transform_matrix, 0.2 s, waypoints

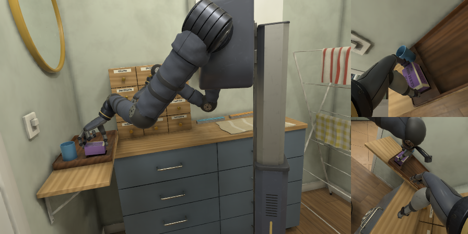R 473 -170 174, 0 0 -100, 82 58 0, 96, tips 15 -12 123, 21 106 124, 4 106 125, -13 107 122, -28 104 102. L 634 40 77, 4 11 -99, -88 -47 -8, 83, tips 15 4 125, 23 -97 127, 6 -93 126, -10 -43 56, -22 -42 51. Base. Camera -14 828 419, 29 -92 -25, -96 -28 -9
right matrix: -0.576 0.818 -0.002 0.473 0.818 0.576 -0.002 -0.170 0.000 -0.003 -1.000 0.174; gripper: 0.096; thumb: 0.015 -0.012 0.123; index: 0.021 0.106 0.124; middle: 0.004 0.106 0.125; ring: -0.013 0.107 0.122; little: -0.028 0.104 0.102
left matrix: 0.471 -0.881 0.036 0.634 -0.879 -0.466 0.105 0.040 -0.076 -0.081 -0.994 0.077; gripper: 0.083; thumb: 0.015 0.004 0.125; index: 0.023 -0.097 0.127; middle: 0.006 -0.093 0.126; ring: -0.010 -0.043 0.056; little: -0.022 -0.042 0.051
base: 0.000 0.000 0.000

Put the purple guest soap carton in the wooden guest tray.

right matrix: -0.576 0.818 -0.002 0.472 0.818 0.576 -0.003 -0.170 -0.001 -0.003 -1.000 0.174
left matrix: 0.453 -0.888 0.080 0.634 -0.892 -0.450 0.054 0.041 -0.012 -0.096 -0.995 0.077; gripper: 0.069; thumb: 0.014 -0.008 0.127; index: 0.024 -0.098 0.127; middle: 0.006 -0.085 0.125; little: -0.021 -0.042 0.051
